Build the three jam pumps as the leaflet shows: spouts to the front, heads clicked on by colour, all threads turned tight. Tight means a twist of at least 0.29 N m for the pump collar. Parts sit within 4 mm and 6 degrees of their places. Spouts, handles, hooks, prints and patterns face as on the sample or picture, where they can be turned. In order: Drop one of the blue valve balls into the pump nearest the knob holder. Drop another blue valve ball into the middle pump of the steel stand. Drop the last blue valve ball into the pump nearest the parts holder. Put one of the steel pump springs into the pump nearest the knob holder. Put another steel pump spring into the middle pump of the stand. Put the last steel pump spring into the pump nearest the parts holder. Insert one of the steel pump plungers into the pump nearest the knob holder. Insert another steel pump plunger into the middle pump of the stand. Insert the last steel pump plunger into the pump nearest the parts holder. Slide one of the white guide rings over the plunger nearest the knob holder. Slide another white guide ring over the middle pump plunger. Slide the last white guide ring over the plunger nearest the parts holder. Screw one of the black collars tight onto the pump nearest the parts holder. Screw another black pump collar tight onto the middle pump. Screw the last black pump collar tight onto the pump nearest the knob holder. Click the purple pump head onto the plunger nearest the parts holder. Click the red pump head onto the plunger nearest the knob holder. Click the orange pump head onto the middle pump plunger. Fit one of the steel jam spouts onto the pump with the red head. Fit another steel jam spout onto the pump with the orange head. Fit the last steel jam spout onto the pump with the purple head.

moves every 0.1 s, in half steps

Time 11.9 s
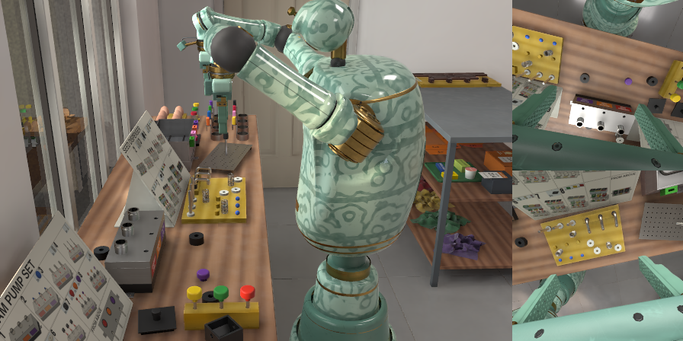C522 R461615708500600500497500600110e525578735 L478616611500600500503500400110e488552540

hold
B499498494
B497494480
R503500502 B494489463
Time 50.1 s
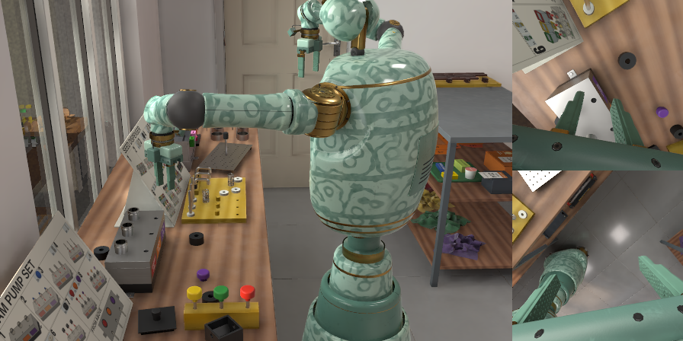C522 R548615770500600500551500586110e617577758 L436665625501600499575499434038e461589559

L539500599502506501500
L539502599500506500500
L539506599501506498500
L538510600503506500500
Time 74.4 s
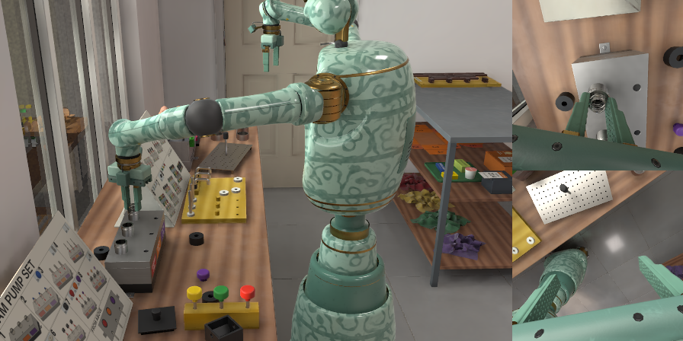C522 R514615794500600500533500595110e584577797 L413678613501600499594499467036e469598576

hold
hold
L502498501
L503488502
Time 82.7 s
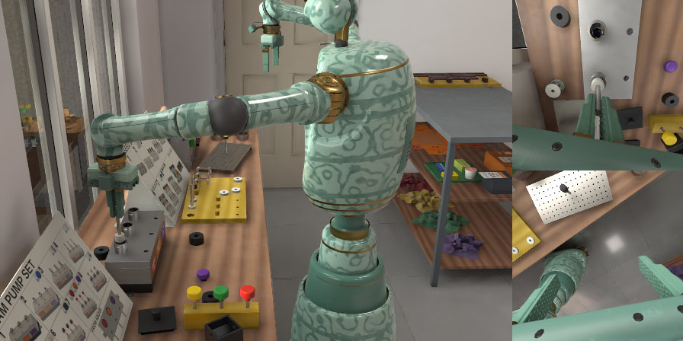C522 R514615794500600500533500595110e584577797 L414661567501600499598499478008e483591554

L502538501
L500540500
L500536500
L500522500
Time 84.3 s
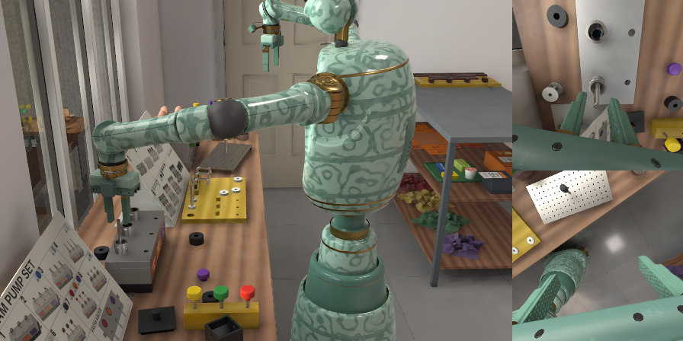C522 R514615794500600500533500595110e584577797 L415664569500600499598499478031e483593554

L517470548
L525484573
L529496591
L532504598
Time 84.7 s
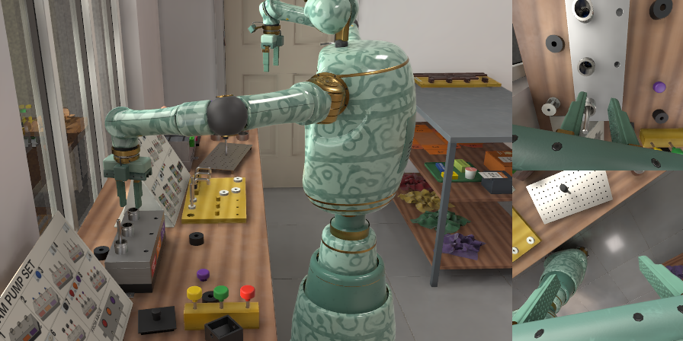C522 R514615794500600500533500595110e584577797 L420661586500600499598499478031e484591554

L533510599
L533512599
L532516601
L532518601e473496537
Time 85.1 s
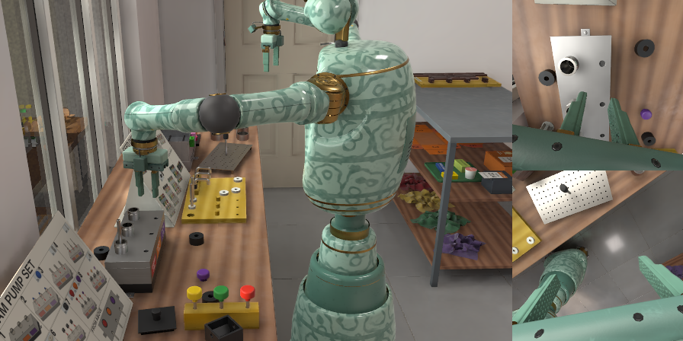C522 R514615794500600500533500595110e584577797 L427664608500600499598499478031e479591560

L532518598e472496541
L533518599e469504549
L533522599e469512552
L533522597
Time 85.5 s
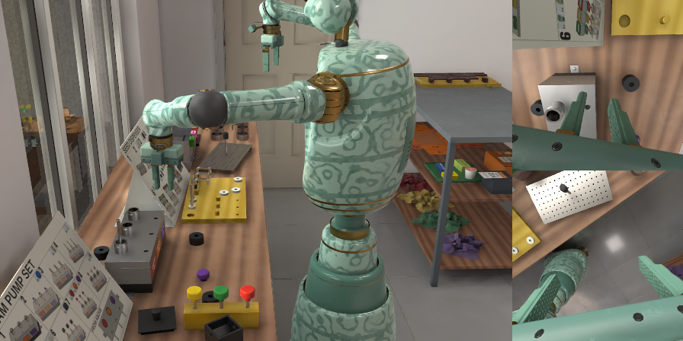C522 R514615794500600500533500595110e584577797 L435669630501600499598499478031e472592571

L530522597
L532522598
L533524597
L533524597
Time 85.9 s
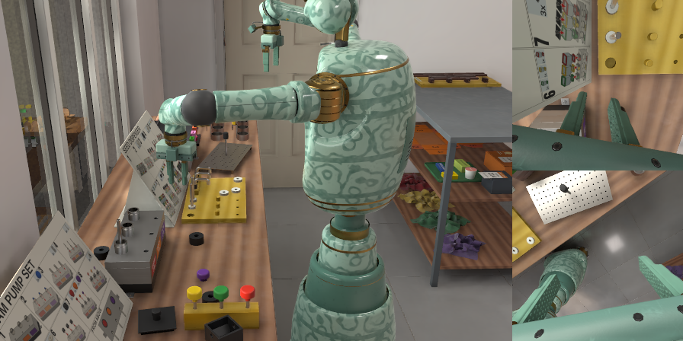C522 R514615794500600500533500595110e584577797 L441674649501600499598499478031e466595586

L532524594
L529522589
L521516566
L515510541
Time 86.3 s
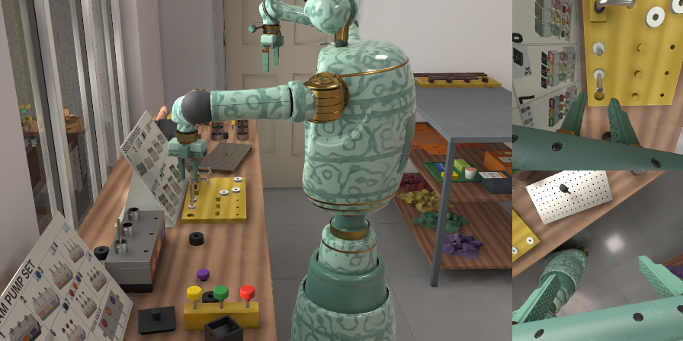C522 R514615795500600500533500595110e584577797 L447679668501600499598499478031e463600602

L508504519
hold
hold
L498500499
hold
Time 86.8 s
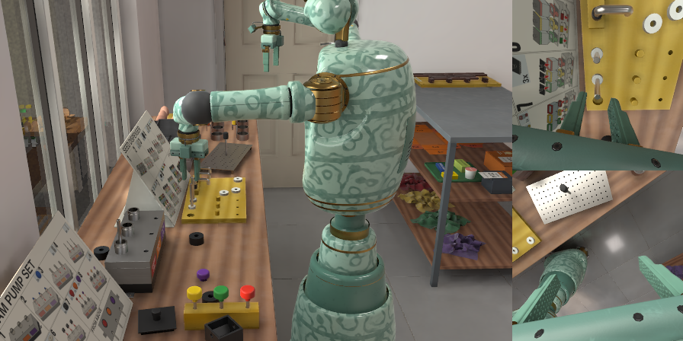C522 R514615794500600500533500595110e584577797 L448679670500600499598499478031e463600604

hold
L501510498
L501522498
L500532500
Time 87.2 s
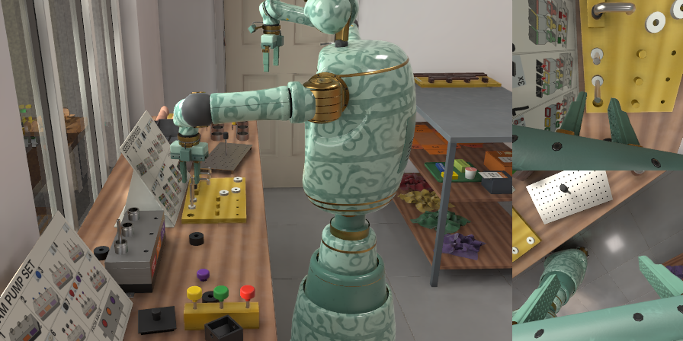C522 R514615794500600500533500595110e584577797 L447683670501600499598499478031e463602604

L500538500
L500534500
L501526498
L501514498
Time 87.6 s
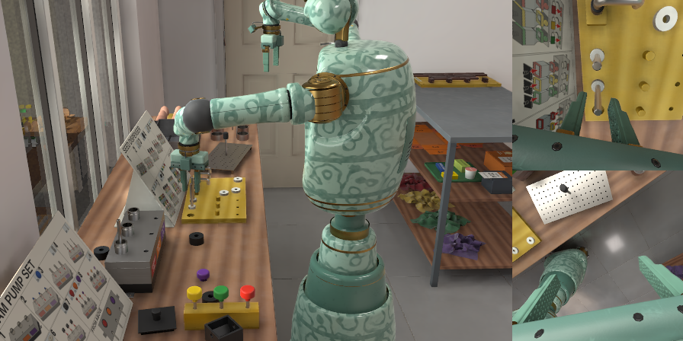C522 R514615795500600500533500595110e584577797 L447689670501600499598499478031e464606606

hold
L500498500
L500498500500500500469
hold
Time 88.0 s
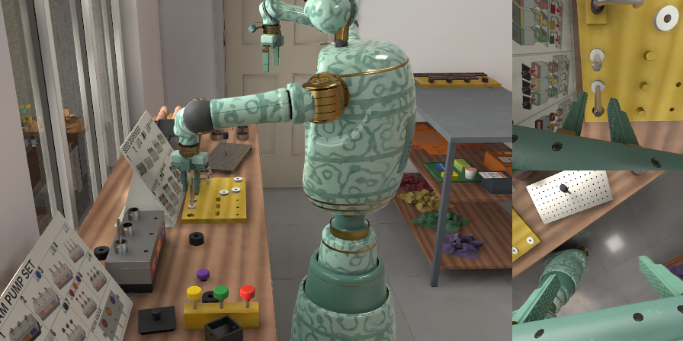C522 R514615795500600500533500595110e584577797 L447690670501600499598499478029e464607606

hold
hold
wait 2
L500482500
L500464497
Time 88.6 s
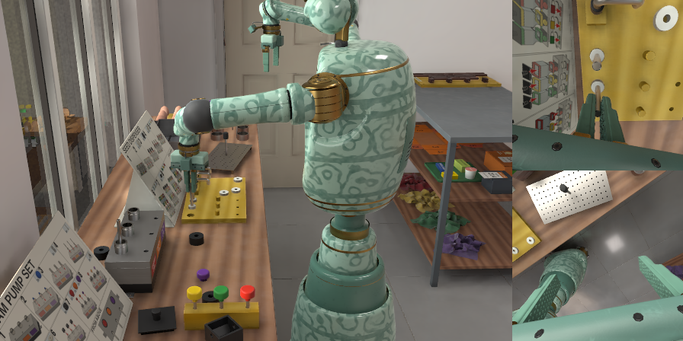C522 R514615795500600500533500595110e584577797 L447688670501600499598499478008e463606605

L495448484
L488436466
L479430444
L473428430
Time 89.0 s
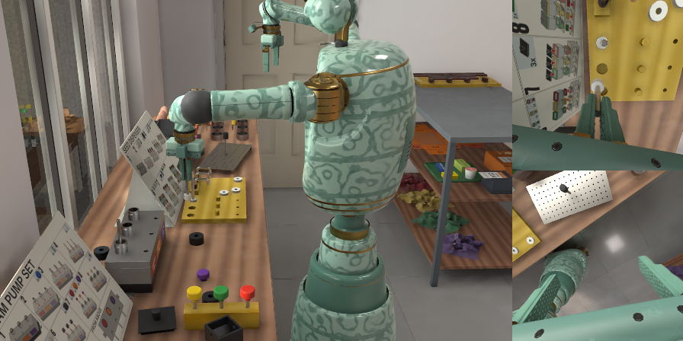C522 R514615795500600500533500595110e584577797 L445677665500600499598500478008e464597597

L468434422
L466440415
L464446411
L461452409
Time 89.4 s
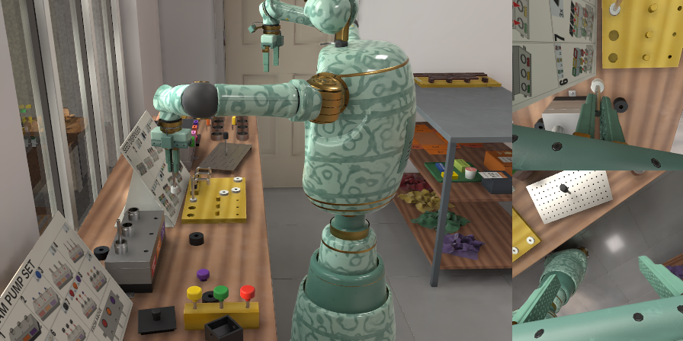C522 R514615795500600500533500595110e584577797 L438663647500600500598499478008e467589582

L460460406
L460466403
L458474402
L458480402
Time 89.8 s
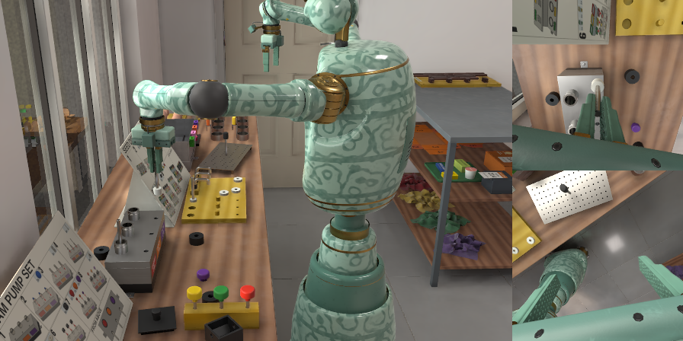C522 R514615794500600500533500595110e584577797 L428654623501600500598499478008e473586569

L458488399
L458494399
L460504403
L462508410
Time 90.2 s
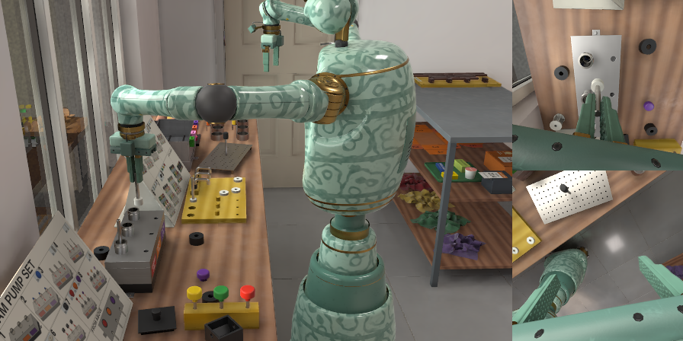C522 R514615794500600500533500595110e584577797 L419653604501600500598499478008e478586562

L471510431
L481508456
L491504478
hold
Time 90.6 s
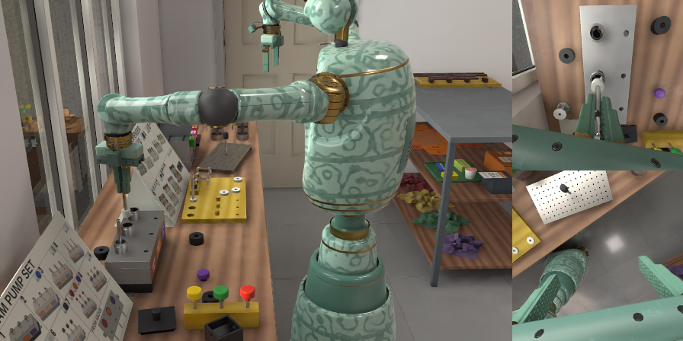C522 R514615794500600500533500595110e584577797 L414655590501600499598499478008e478588561

hold
hold
L500514500
L500528500
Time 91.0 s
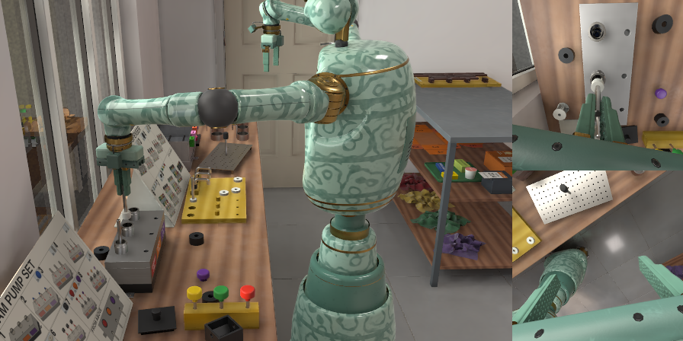C522 R514615794500600500533500595110e584577797 L414657590501600499598499478008e478588561

L500532500
L502528501
L503532500
L501538498499500502500
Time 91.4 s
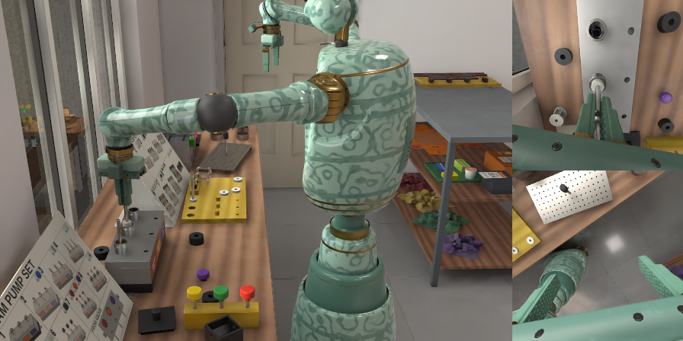C522 R514615794500600500533500595110e584577797 L414664590501600499598499478008e477592562

L500540500
L500538500
L500524500
hold
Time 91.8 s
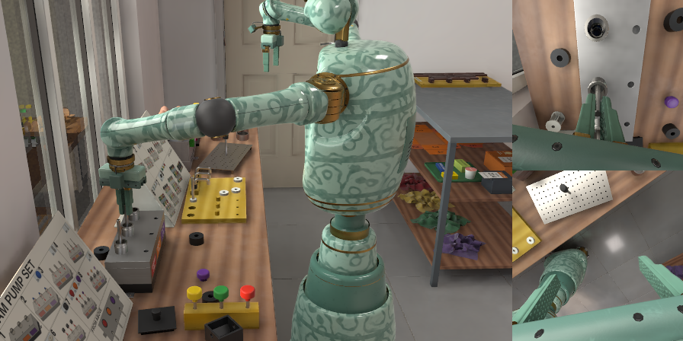C522 R514615794500600500533500595110e584577797 L414670590500600498598499478008e477594563

hold
L500504500500500500523
hold
hold
hold
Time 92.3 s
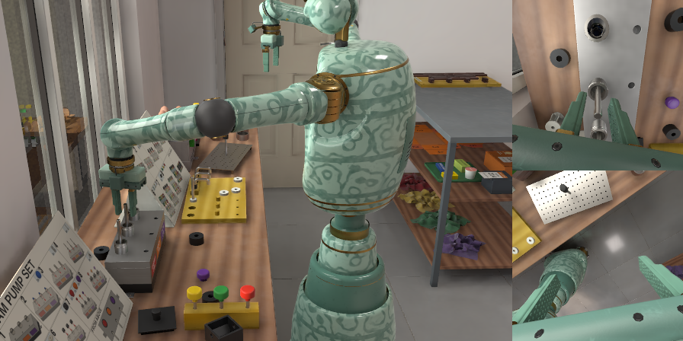C522 R514615794500600500533500595110e584577797 L414671590501600498598499478031e477595563

L501488498
L501472498
L502462504
L505460514
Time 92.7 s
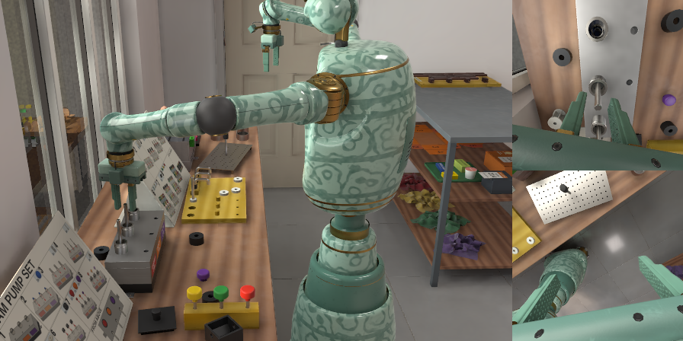C522 R514615794500600500533500595110e584577797 L414666591500600498598499478031e477593562

L514468535
L525480563
L531492585e488488519
L534502598e483488530
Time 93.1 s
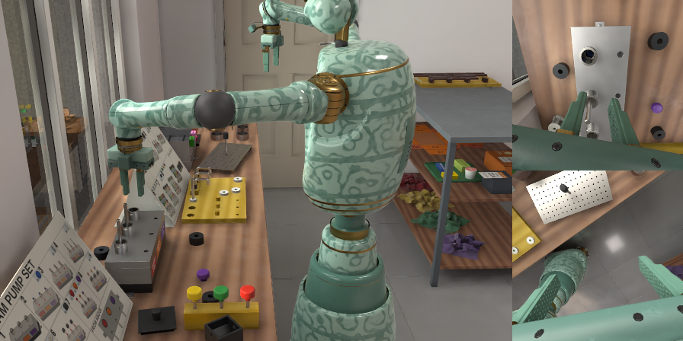C522 R514615794500600500533500595110e584577797 L417661601500600498598500478031e476590564

L536508602
L538514600
L538520600503500500500
L535520601
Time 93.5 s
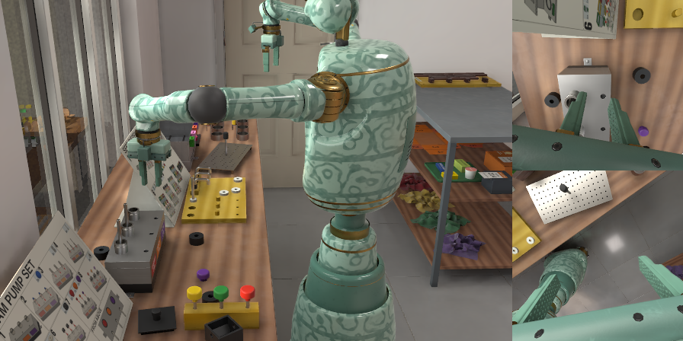C522 R514615794500600500533500594110e584577797 L426664626500600498598499478031e471590573

L536520599
L536522599
L536524599
L536524599
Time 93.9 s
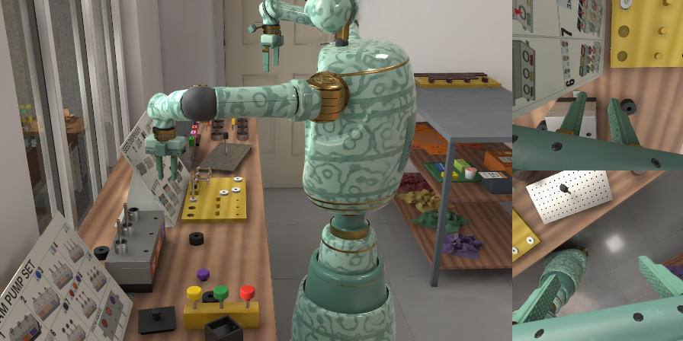C522 R514615794500600500533500594110e584577797 L434669648500600499598499478031e466593587

L536526596
L536526596
L536526596
L535526593
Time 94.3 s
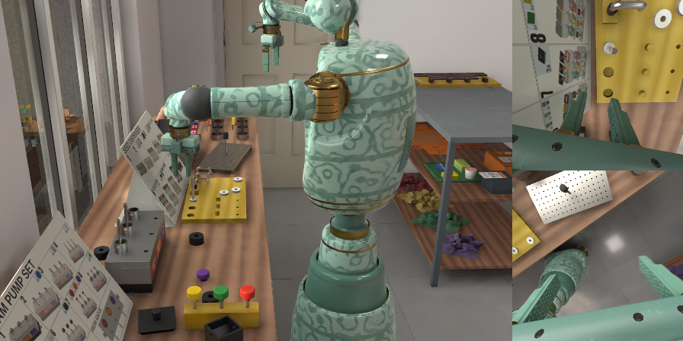C522 R514615794500600500533500595110e584577797 L442675670500600499598499478031e463598605

L529522579
L521514556
L512508531
hold
